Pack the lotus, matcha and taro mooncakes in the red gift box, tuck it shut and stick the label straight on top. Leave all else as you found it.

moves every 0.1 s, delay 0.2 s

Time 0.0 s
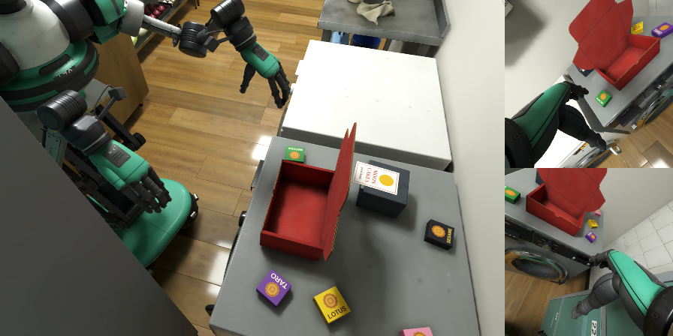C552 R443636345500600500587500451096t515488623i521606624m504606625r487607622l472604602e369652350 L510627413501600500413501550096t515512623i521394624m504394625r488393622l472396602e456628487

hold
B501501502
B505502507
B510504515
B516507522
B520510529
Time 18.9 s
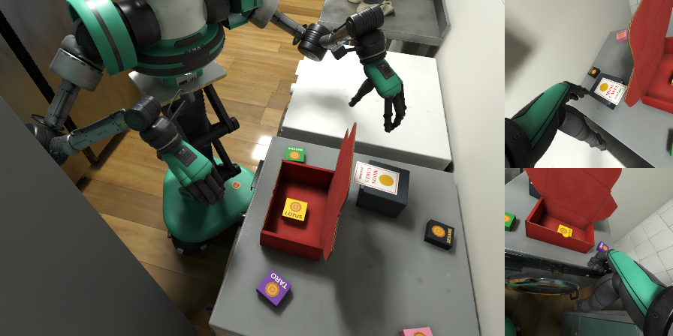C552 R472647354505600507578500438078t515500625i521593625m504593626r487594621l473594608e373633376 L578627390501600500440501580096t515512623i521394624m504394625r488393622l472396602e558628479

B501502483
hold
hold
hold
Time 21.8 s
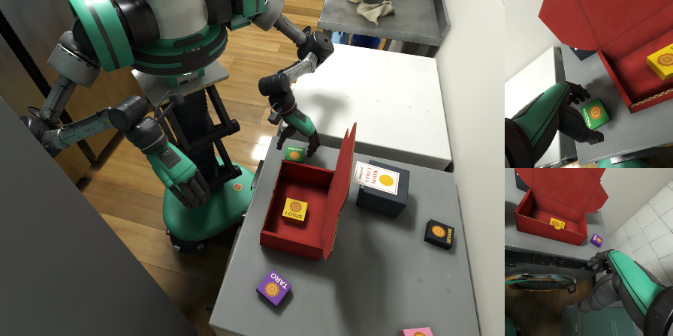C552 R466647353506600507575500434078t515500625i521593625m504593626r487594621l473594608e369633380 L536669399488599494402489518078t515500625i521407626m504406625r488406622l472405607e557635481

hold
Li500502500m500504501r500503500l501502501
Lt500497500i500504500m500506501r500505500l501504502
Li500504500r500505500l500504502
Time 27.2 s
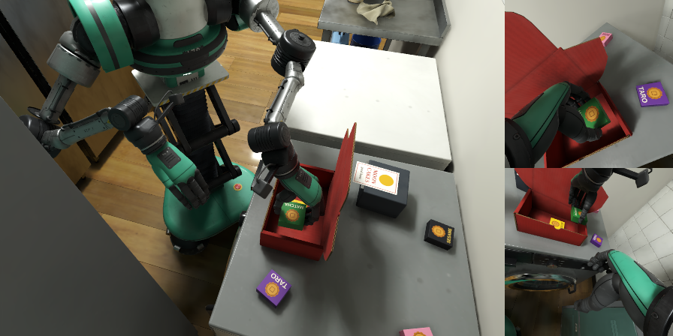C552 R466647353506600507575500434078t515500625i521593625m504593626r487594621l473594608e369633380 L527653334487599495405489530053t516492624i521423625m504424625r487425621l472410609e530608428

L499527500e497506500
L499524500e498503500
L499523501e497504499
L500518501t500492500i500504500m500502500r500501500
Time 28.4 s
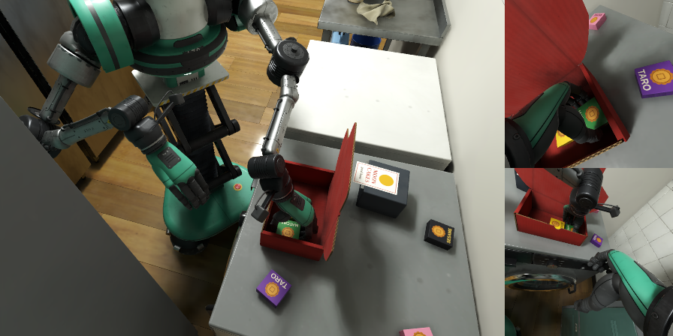C552 R466647353506600507575500434078t515500625i521593625m504593626r487594621l473594608e369633380 L527671333487599495405489531061t516495625i521419626m504420625r487421622l473408608e527612428

Lt500497500l500501500
L501500500m501495500l500503501
L501499500l500503501
L501498500
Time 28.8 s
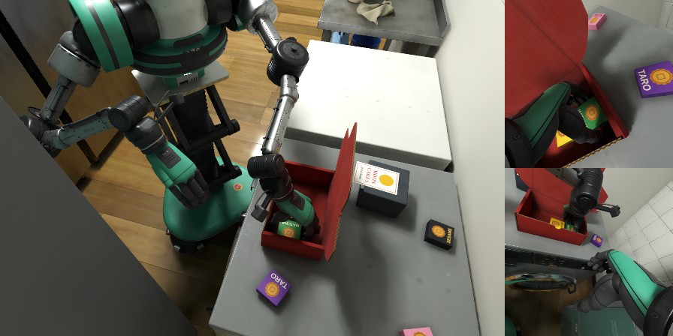C552 R466647353506600507575500434078t515500625i521593625m504593626r487594621l473594608e369633380 L527671333487599495405489531069t516495625i521413626m504411625r487412622l473407608e527612428

L500498500m500500501
Lm500504501
hold
Lm499503500
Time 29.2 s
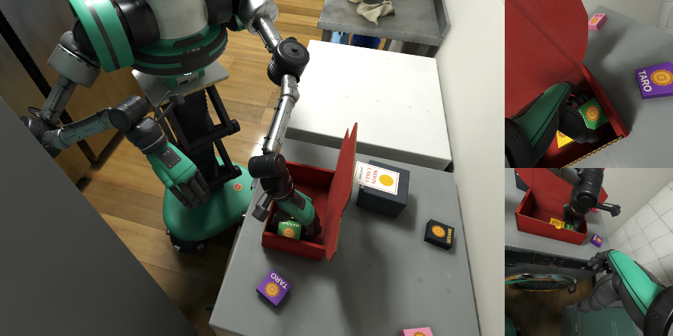C552 R466647353505600507575500434078t515500625i521593625m504593626r487594621l473594608e369633380 L527671333487599495405489531069t516494625i521413626m505408625r487412622l473410609e527612428

hold
hold
R500500500 L500478500m500501500
L500457501500501500500t499498500i500502500m500503500r500503500l500504501
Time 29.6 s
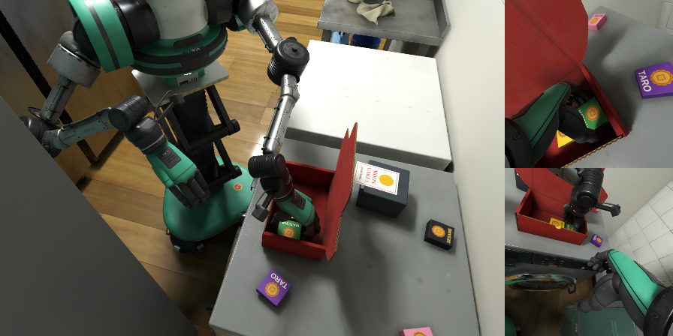C552 R466647353506600507575500434078t515500625i521593625m504593626r487594621l473594608e369633380 L527670333487599495405489531067t516494625i521413626m504412626r487412622l473410609e527612428

R500500500 L499451508500506499500t500492500i500508500m500508500r500508500l500510501
R500500500 L497462518501511497500t500489500i500511500m500512500r500512500l500513500e529486514
L496476525501515497500t500489500i500511500m500512500r500512500l500510499e534492521
L496487529501518497500t500490500i500511500m500512500r500511500l500509499
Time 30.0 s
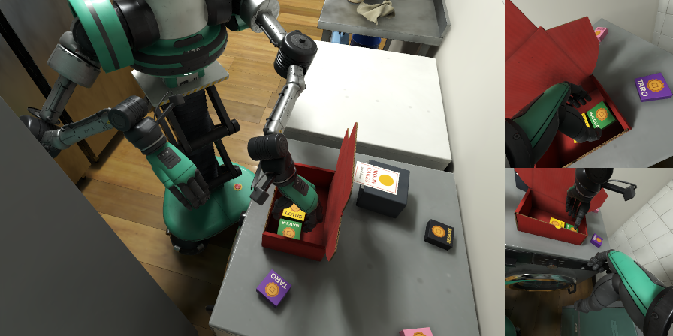C552 R466647353506600507575500434078t515500625i521593625m504593626r487594621l473594608e369633380 L527654337489599496408491538052t515487625i521420626m504420626r487420622l473420610e535606431

L496494530501519496500t500491500i500506500m500506500r500505500l500505500
R502500498 L496495530501519496500t500497500i500505500m500504500r500503500
R513504486 L497495530501518496500t500497500
R526508473 L500495530501518497500t500497499i500504499m500502499
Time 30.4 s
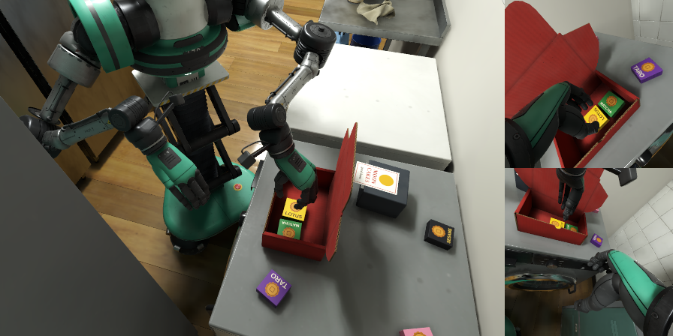C552 R467647353506600507575500434078t515500625i521593625m504593626r487594621l473594608e369633380 L525650349494600499420496560031t515477625i521430626m504431626r487430622l473429609e548606441

R534510466 L502495529501519497500t500498500i500500499m500500499r500501500
R536510465 L504495529501519497500i500499500e522494531
R536510465500499499500 L506495530501518496500m500499500
R535509465 L507494530501518496500
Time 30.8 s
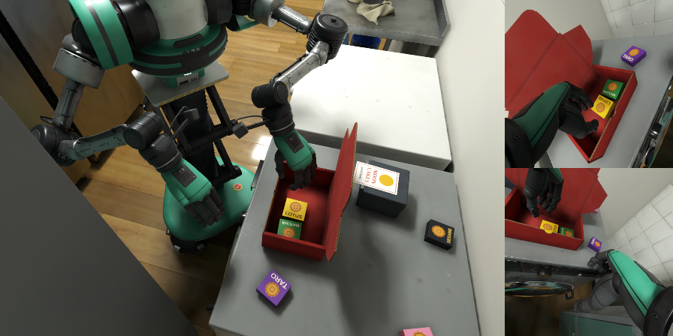C552 R477650342505600507575501434078t515500625i521593625m504593626r487594621l473594608e379636376 L526648360499600501436499577028t515475624i521433625m504432625r487431622l473429609e556606450

R534510465 L508494529501518497500
R534510465 L510494528501519497500
R535510465 L512495529501519496500
R535510465 L513495529500518496500
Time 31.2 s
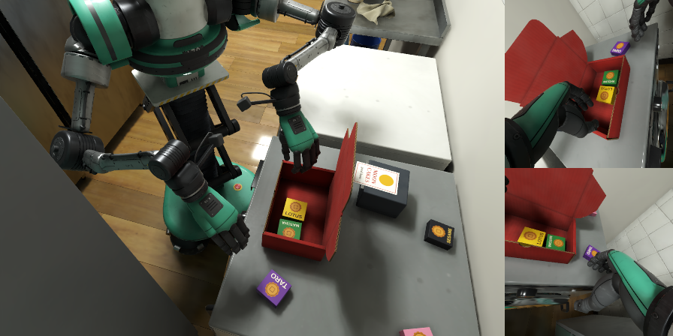C552 R493655326505600508576501435078t515500625i521593625m504593626r487594621l473594608e399636371 L530646373506600501461501592029t515475625i521432625m504432625r487431622l473429609e565603467

R535510465 L513495529500518497500
R535510465500500499500 L513494529501518497500
R535510465 L513494529501518496500
R532509467 L513494529501518496500
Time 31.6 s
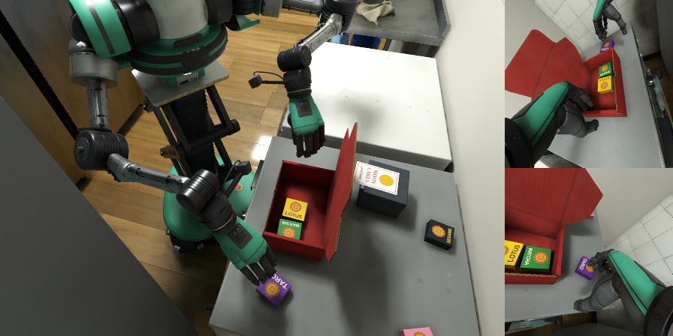C552 R508659311505599508576501435078t515500625i521593625m504593626r487594621l473594608e418630368 L536644385512599499487502599029t515475625i521432625m504432625r487431622l473429609e570601484

R521506479498500500500 L513495529501518496500
L512495529501519496500
L510495530500519496500
L507495528500517497500
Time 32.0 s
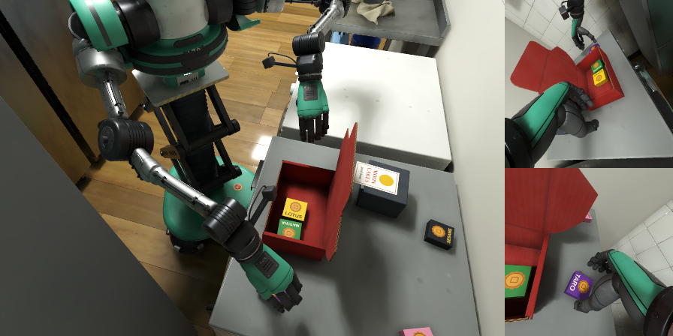C552 R517662302505600508576501435078t515500625i521593625m504593626r487594621l473594608e431622368 L542642397518598497513501599029t515475625i521432625m504432625r487431622l473429609e570598501

L504496518501511498500
hold
hold
hold
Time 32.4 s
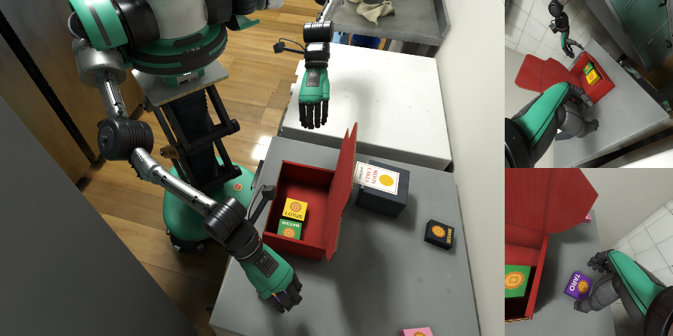C552 R516662302505600507576500435078t515500625i521593625m504593626r487594621l473594608e431622368 L544640405520598494530500595029t515475625i521432625m504432625r487431622l473429609e568597511

R499511499
R499522499
R499530500
R500528500 L500500500
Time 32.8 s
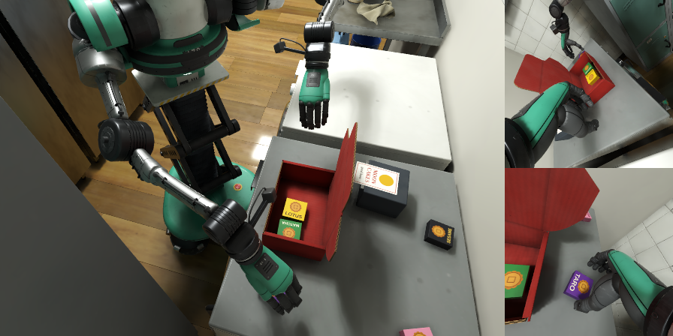C552 R516666302505600507576501435078t515500625i521593625m504593626r487594621l473594608e431623369 L544640404520598494530500596029t515475625i521432625m504432625r487431622l473429609e568597510

R500518500
hold
R500500500
Rt500502500i500498500m500497500r500497500l500497501
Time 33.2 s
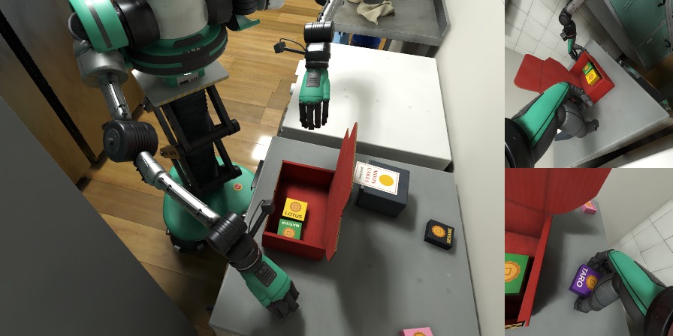C552 R516674302505600507576501435078t515500625i521593625m504593626r487594621l473594608e432625370 L544640404520598494530499596029t515475625i521432625m504432625r487431622l473429609e568597510

Rt500504500i500495500m500495500r500495500l500495502
Rr500495500l500494501
Rt500504500i500495500m500495500r500495500
Rt500504500i500495500m500495500r500495500l500497500
Rt500504500i500495500m500495500r500495500l500496500
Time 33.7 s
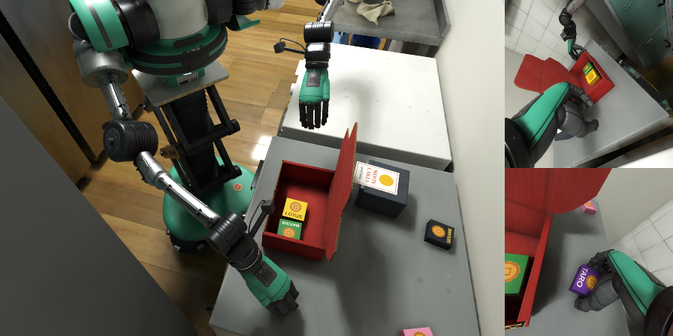C552 R516674302506600507576500435071t515503625i521589625m504589626r487589621l473588610e432625370 L544640404520598494529499596029t515475625i521432625m504432625r487431622l473429609e568597510

Rt500504500i500495500m500495500r500495500l500496500
Rt500504500i500495500m500495500r500495500l500496500
Rt500504500i500495500m500495500r500495500l500496500
Rt500504500i500495500m500495500r500495500l500496500
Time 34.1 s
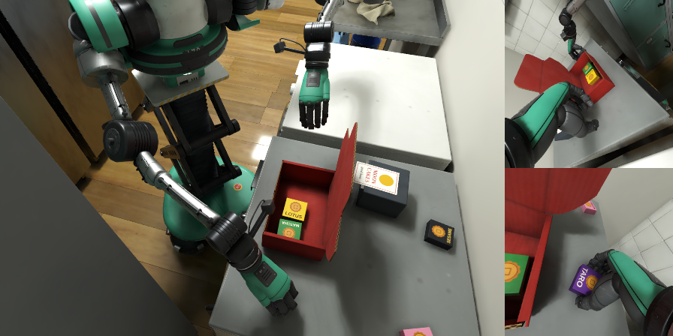C552 R516674302506600507576500435059t515508625i521582625m504582626r487582621l473582609e432625370 L544640404520598494529499596029t515475625i521432625m504432625r487431622l473429609e568597510

Rt500502500i500499500m500499500r500495500l500497500
Rt500508499i500498499m500499499r500499500
Rt500515499i500495499m500498499r500499500
Rt500516498i500494499m500497499
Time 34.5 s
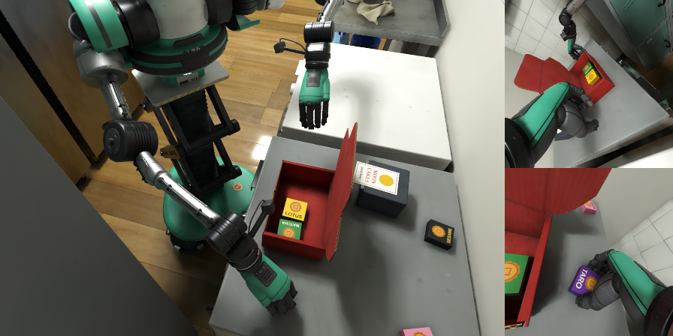C552 R516674302506600507576500435055t516508625i521579626m504579626r487578622l473578609e432625370 L544640404520598494529499596029t515475625i521432625m504432625r487431622l473429609e568597510

Rt499516498i500491499m500494499l500498500
Rl500497500
Rt499515499
hold
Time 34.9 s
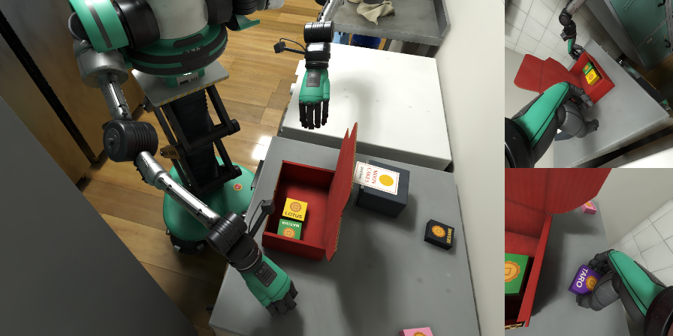C552 R516674302506600507576500435053t516511624i521579625m504579625r487579622l473575609e432625370 L544640404520598494529499596029t515475625i521432625m504432625r487431622l473429609e568597510

hold
R501479502500499500500
R502458506500497500500
R504448515500495500500
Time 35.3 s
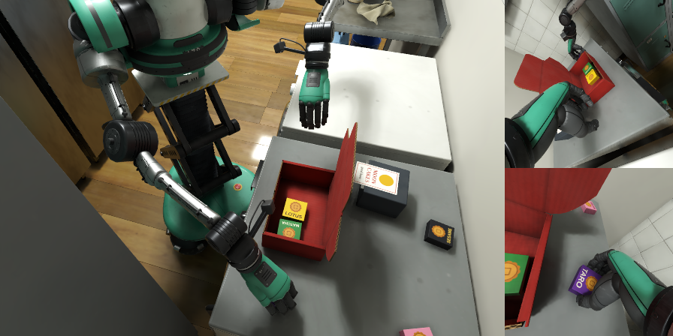C552 R516674302505600507576501435053t515511625i521579625m504579625r487579622l473574609e432625370 L544640404520598494529499596029t515475625i521432625m504432625r487431622l473429609e568597510

R505453524500493500500
R507458531500492500500
R510463535500491500500
R513472541501491500500e498500499
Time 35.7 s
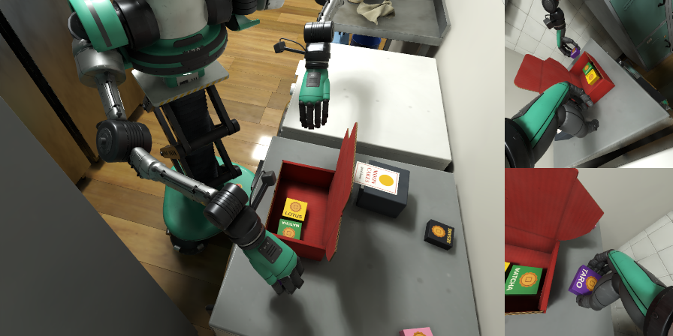C552 R519652311505600507582500442053t515511625i521579625m504579625r487579622l473574609e429624368 L544640404520598494529499596029t515475625i521432625m504432625r487431622l473429609e568597510

R515481546501492500500
R517493548501494500500
R519500549501494500500
R519505550501494500500
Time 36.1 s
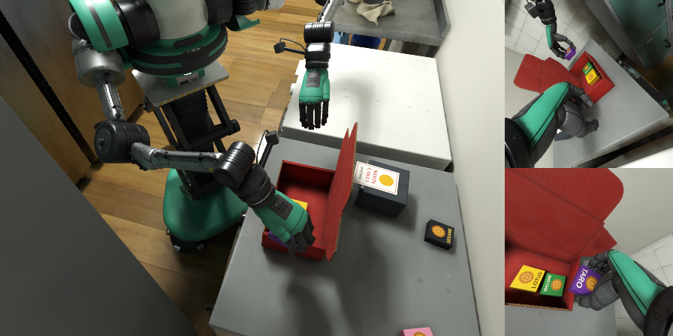C552 R523644326504600507587500451053t515511625i521579625m504579625r487579622l473574609e428624368 L544640404520598494529499596029t515475625i521432625m504432625r487431622l473429609e568597510

R518506549500494500500
R518507549500493500500
R517505549500491500500
R517504550501489500500
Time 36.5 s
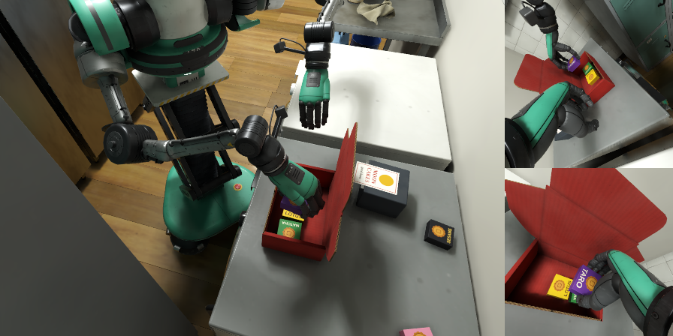C552 R532647349503600508591500459053t515511625i521579625m504579625r487579622l473574609e432630373 L544640404520598494529499596029t515475625i521432625m504432625r487431622l473429609e568597510

R515502547501488500500
R509501530500492500500
R503500512500497500500
hold
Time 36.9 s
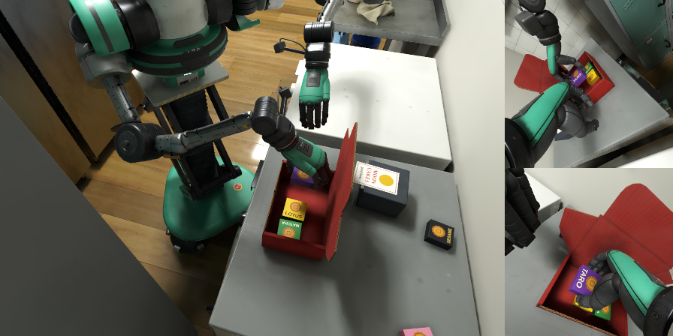C552 R538648367502600509596500473053t515511625i521579625m504579625r487579622l473574609e436633376 L544640405520598494529499596029t515475625i521432625m504432625r487431622l473429609e568597510

hold
R500515499
R500531499500499500500
R499538500
